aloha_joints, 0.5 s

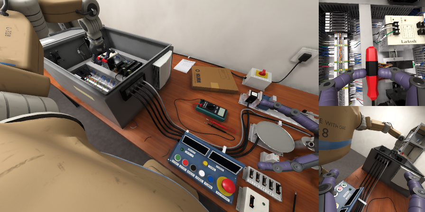R joints 48 45 -25 110 -67 45 121, 318 -110 1027, -26 96 -10, 87 28 41, 126, tips 0 -74 146, 0 74 147. L joints 130 57 -140 63 -75 1 -89, 425 675 911, 13 39 -91, 99 -3 13, 17, tips 0 18 130, 0 -16 130. Torso joints 402. Camera 94 43 1264, 51 34 -79, 55 -84 0
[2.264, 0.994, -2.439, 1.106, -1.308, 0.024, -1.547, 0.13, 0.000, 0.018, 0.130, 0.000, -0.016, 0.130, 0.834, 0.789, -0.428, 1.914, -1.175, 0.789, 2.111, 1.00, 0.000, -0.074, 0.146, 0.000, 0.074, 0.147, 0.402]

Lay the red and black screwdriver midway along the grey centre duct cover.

[2.176, 0.992, -2.359, 1.054, -1.338, -0.025, -1.564, 0.02, 0.000, 0.015, 0.128, 0.000, -0.013, 0.129, 0.833, 0.789, -0.429, 1.914, -1.175, 0.789, 2.109, 1.00, 0.000, -0.074, 0.146, 0.000, 0.074, 0.147, 0.403]
